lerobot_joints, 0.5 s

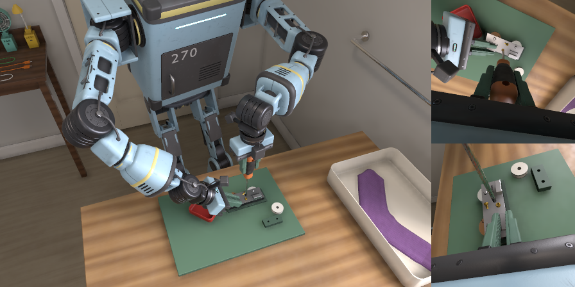R joints 97 33 -129 86 2 16 -112, 489 -89 46, 15 75 -65, 98 -20 0, 10. L joints 98 1 -89 71 -97 89 -113, 491 -52 196, -1 1 -100, 6 100 0, 32. Torso joints 480. Base. Camera 993 -451 942, -61 35 -72, 51 86 -1
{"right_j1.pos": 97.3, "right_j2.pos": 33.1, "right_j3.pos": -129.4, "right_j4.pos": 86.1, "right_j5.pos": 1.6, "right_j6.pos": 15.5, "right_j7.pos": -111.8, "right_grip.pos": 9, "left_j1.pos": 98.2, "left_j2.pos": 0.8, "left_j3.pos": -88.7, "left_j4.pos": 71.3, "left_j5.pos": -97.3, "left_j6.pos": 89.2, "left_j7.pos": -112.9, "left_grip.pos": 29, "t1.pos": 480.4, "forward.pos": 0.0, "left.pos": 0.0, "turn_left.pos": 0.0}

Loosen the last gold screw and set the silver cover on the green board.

{"right_j1.pos": 97.3, "right_j2.pos": 33.1, "right_j3.pos": -129.4, "right_j4.pos": 86.1, "right_j5.pos": 1.6, "right_j6.pos": 15.5, "right_j7.pos": -111.8, "right_grip.pos": 0, "left_j1.pos": 99.0, "left_j2.pos": 0.2, "left_j3.pos": -89.8, "left_j4.pos": 70.4, "left_j5.pos": -96.3, "left_j6.pos": 88.5, "left_j7.pos": -144.6, "left_grip.pos": 0, "t1.pos": 480.4, "forward.pos": 0.0, "left.pos": 0.2, "turn_left.pos": 0.0}
